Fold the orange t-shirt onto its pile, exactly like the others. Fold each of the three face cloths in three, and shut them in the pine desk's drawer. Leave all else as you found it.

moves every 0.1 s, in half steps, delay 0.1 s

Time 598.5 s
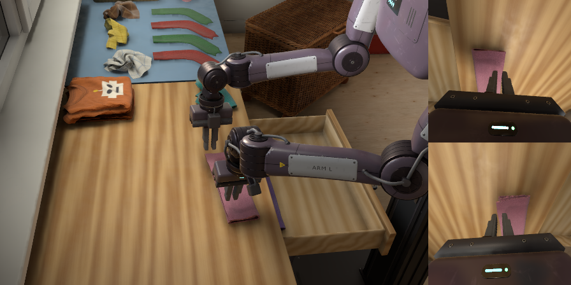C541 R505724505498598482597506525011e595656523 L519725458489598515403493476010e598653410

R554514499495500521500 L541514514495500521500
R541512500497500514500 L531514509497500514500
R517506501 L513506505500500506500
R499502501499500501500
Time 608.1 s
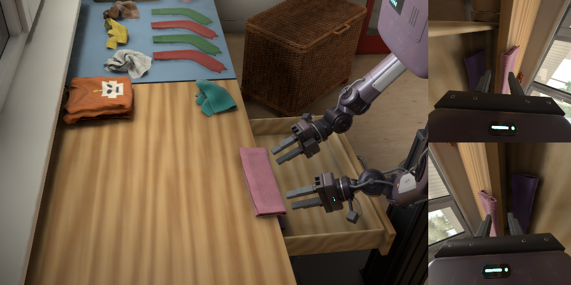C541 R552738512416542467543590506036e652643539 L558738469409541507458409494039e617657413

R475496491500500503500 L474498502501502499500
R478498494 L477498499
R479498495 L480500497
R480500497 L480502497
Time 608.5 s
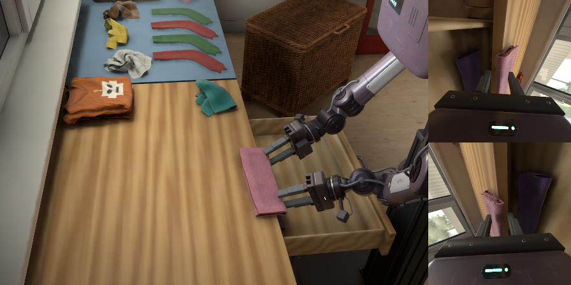C541 R546738511415541467541591506036e649645538 L553738469410542508458410494039e614657412

R482500498 L480502497500500500497
R486500497 L486502497
R493502498500500500488 L492502497
R497502500 L499502499499500501488
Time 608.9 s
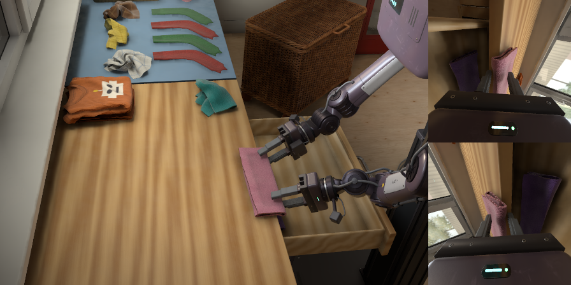C541 R542738510415541467542591506036e647647538 L548739468410542508457410494036e612656412

R500502500 L500502500
hold
hold
L503498500
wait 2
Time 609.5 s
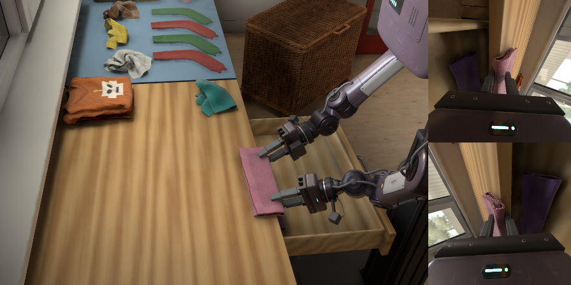C541 R542739510415541467542591506024e646647538 L548739468409542508458409494024e612656412

hold
R503498500500500500490 L503500500500500500490
R503498500500500500490 L501500499500500500490
R500498500500500500490 L500498500500500500490
R500500500 L500498500
R500498500500500500491 L503500500500500500491
R500498500500500500492 L503500500500500500493
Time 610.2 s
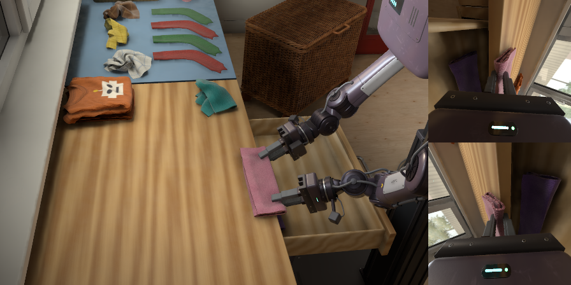C541 R543739510415541467542591506015e646647538 L548739468409542508458410494011e612656412

R500498500500500500493 L501500499500500500495
R497498500501500501495 L501502499501500499495
R497500500501500501495
R497500500500500500495 L503502500500500500500
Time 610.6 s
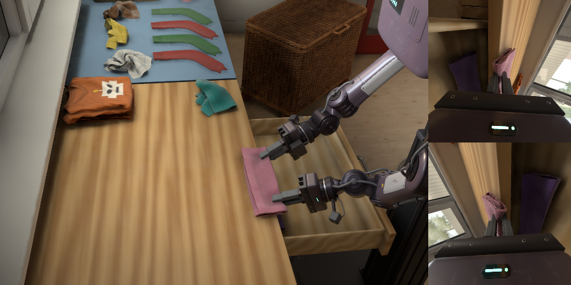C541 R543738510415541467542591506011e646647538 L548738468409541508458409494008e612656412

hold
hold
R499500499500500500495
R499502499500500500495
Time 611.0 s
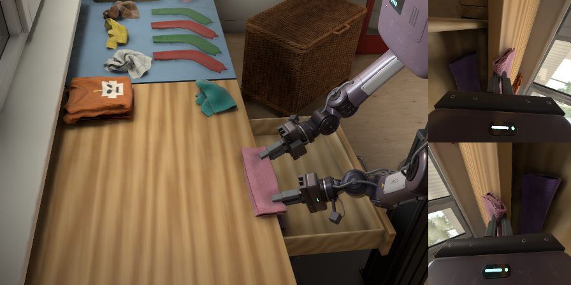C541 R543738510415541467542591506009e646647538 L548738468409541508458409494008e612656412

hold
hold
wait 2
R500496500501500499500 L503496500
R501490501 L504488502
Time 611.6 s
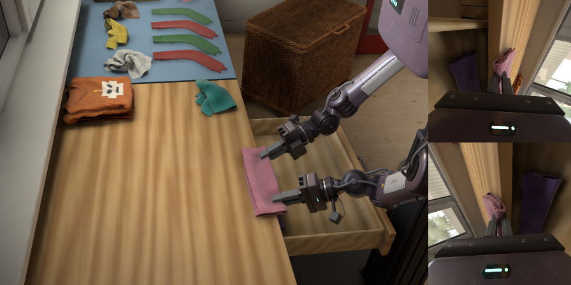C541 R543738510415541467541591506009e646647538 L548738468409541508458409494008e612656412

R507490502501500499500 L508486503
R511490503e513492493 L513488505
R518492508501500499500 L517492509500500500500
R522494512 L522494512500500497500
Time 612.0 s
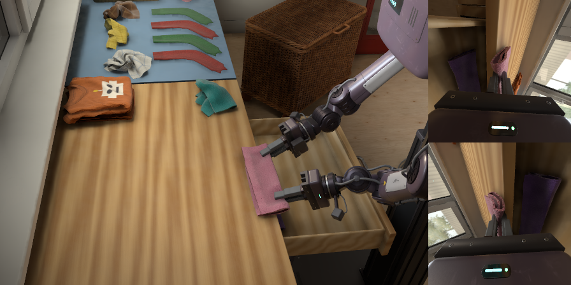C541 R544736511415542467542590507009e649646537 L550736469410542508458410494007e612656410

R529498516500500497500 L529496516
R533498518500500497500 L535498519500500497500e508502512
R535498519500500497500 L535496519
R535498519500500497500 L533498518500500497500
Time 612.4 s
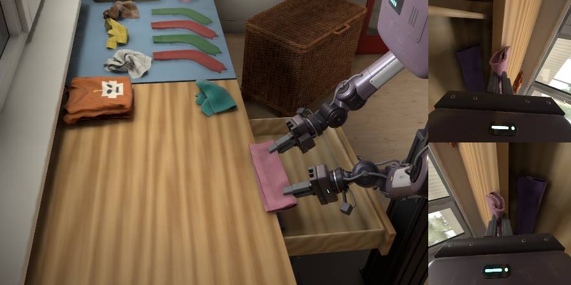C541 R550735514417544467545589507009e653643539 L557735473411544508455411494007e614657412

R531502518502500496500 L531504518502500496500
R526506516502500493500 L526508516502500493500
R525514515500500492500 L524514513500500492500
R524522513500500492500 L524520513500500492500
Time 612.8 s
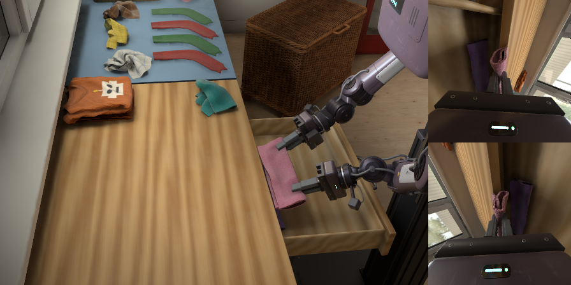C541 R556736518418548467548587507009e656640541 L563737477413548508452413493007e617657414

R519526512502500490500 L519526512502500490500
R515526508502500490500 L515528508502500490500
R511528503502500490500 L511528503502500490500
R507530502503500489500 L508528500502500487500
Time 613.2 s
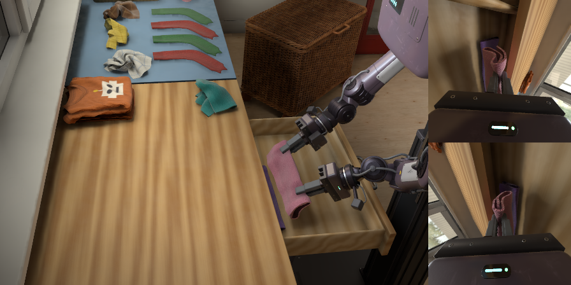C541 R561743521423555468555583508009e655640542 L567743479417554509445417492007e620658417

R504532502503500486500 L506532500502500487500
R506532500502500487500 L504534499502500487500
R506530500502500487500 L506532500503500486500
R508528500503500486500 L508528500502500484500e489500491
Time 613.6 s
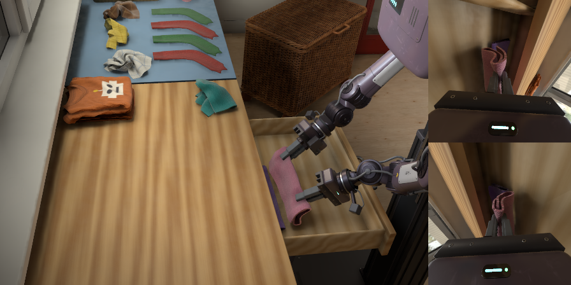C541 R561749521427561469562578509009e653642542 L568749479421561510438422491007e620658417

R514526500503500486500 L514524500502500484500
R517524501502500484500 L517524501502500484500
R520520501502500484500e499500493 L521522502503500483500
R524518502502500484500 L523520504503500483500
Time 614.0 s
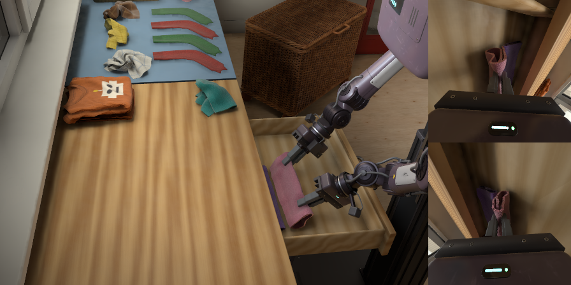C541 R565756521436570470571570511008e652644542 L571756480430570511429431490007e619658415

R525518504503500486500 L525518504503500486500
R524518505503500486500 L527518502502502487500
R525518504502500487500 L527518502502502487500
R525516504500500489500 L525516504502500487500
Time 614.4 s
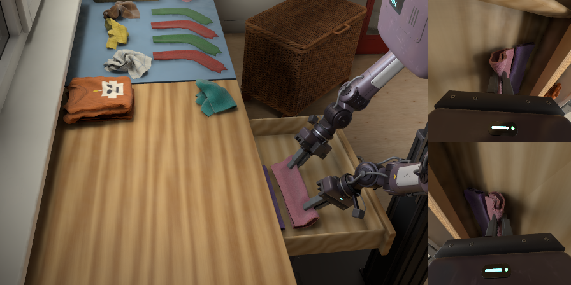C541 R569759522442576471577563512008e652643541 L576759480436576512423437489007e620657414

R525514504502500490500 L524514502502500490500
R523514504503500492500 L523514504500500492500
R521514502502500493500 L521514502500500492500
R517512501500500494500 L518512502502500493500
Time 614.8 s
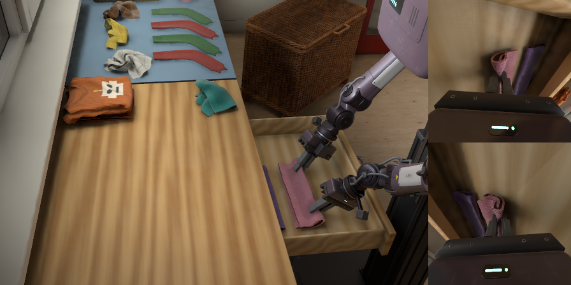C541 R574763523448581472581557512008e652643542 L581763481442580513419443489007e621658414

R510506499 L511508500
R504502499
hold
hold
R493500498 L492500497
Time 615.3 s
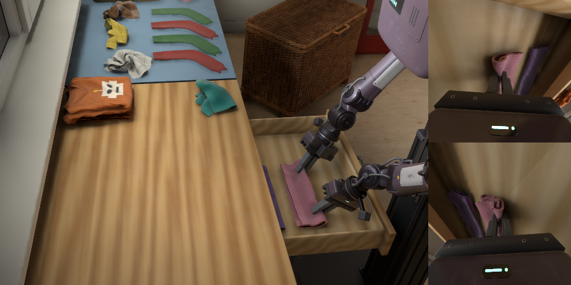C541 R576764523449581472582556512008e652643542 L583764481443581513418444488008e622658415

R486500497 L483500497
R480500497500500500500 L480502497500500500500
R482500498 L480502497
R486500497499500501500 L483500497
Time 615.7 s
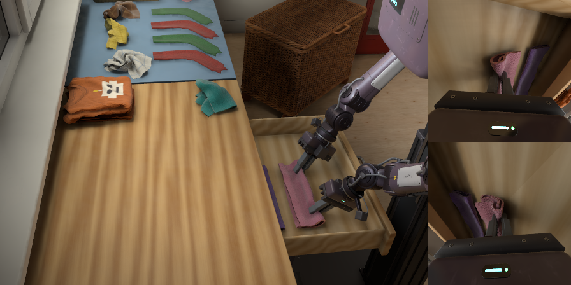C541 R574764523449581472582556512008e651644542 L580764481443581513418444489007e621658414

R489500497500500503510 L486500497500498503510
R490498498 L489500497
R492496497 L490498498500500500500
R493496498 L492496497
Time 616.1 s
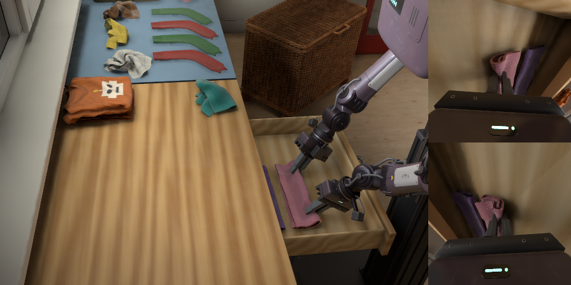C541 R571764522448580472581557512008e649645542 L577764481442580512419443488007e620658415

R496494498500500500504 L494494497500500500513
R501494499499500499500
R508496500500500497500 L504496499500500497500
R516498502502500496500 L516496502502500496500
